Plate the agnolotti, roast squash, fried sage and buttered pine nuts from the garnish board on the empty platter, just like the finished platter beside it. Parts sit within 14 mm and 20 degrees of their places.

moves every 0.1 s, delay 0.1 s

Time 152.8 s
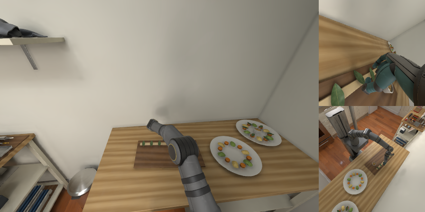C531 R521657399512599493590492544019t514517590i514562591m505537563e525586322

R498507498497520503500t500501500i500499500m501500500
R498507498t500501500i500498500m500500499
R497506498t500501500i500499500m500500501
Ri500501500
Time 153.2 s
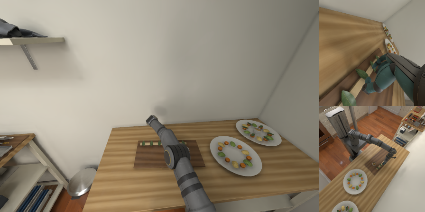C531 R520660398505599485599498517018t513517590i514560591m505537562e522601326

Ri500501500
R501500500
R501500500
hold
hold
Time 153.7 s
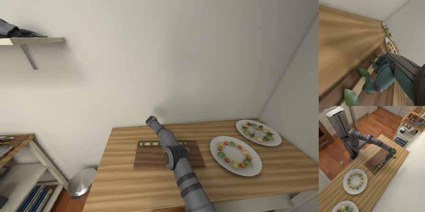C531 R519661398505599485599498516018t513518590i514561591m505537563e521602326

R501503501500498500500
R501506501501495500500
R501509501501495500500
R501510500501495500500
R501508500
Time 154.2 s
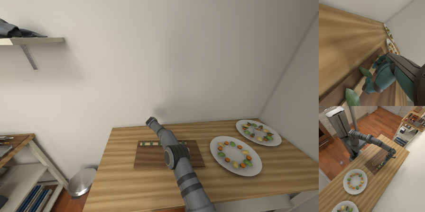C531 R519663398505599486598498520018t513518590i514561591m505537563e522600326

R501506500
hold
hold
hold
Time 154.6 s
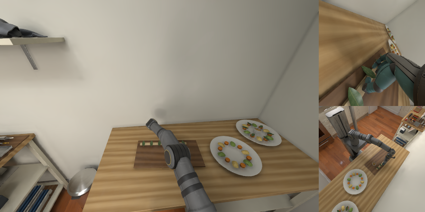C531 R519665398506599486597497522018t513518590i514561591m505537563e522600326

R500501500t501502500i500498500
R500501501t501505500i500495500
R500501501
Ri501495500
R501501500i501495500
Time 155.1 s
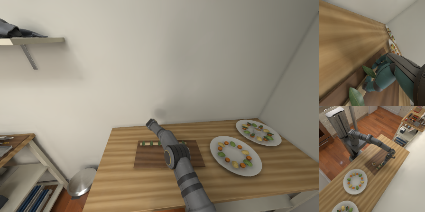C531 R519666398506599487597498522013t514521590i514557592m505537563e522600326

Rt501502500i501495500
Rt500502500i500495500
Rt500503500i500495500
Rt501500500i500499499m500500499
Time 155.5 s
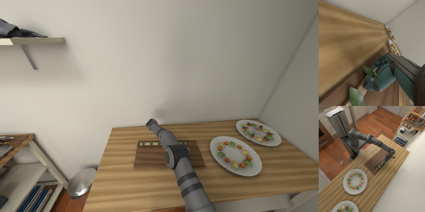C531 R519666399506599487597498522009t514523590i515552592m505537563e522600326

Rm500500498
Rm500500497
R501500500t500502500i500498499
R501497500m500500498
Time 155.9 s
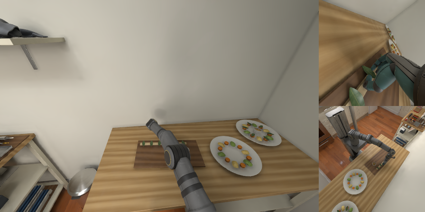C531 R519666399506599487597498522009t514523590i515552591m505537561e522600326

R501492500
R503482500
R509474500m500500499
R530472499501501500500
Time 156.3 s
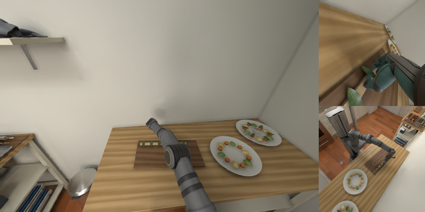C531 R519664398506599486597497522007t514524590i515552591m505537559e522599326

R553475498502501500500
R572483497504502501500e534456489
R581491497505503501500
R584496497506504501500
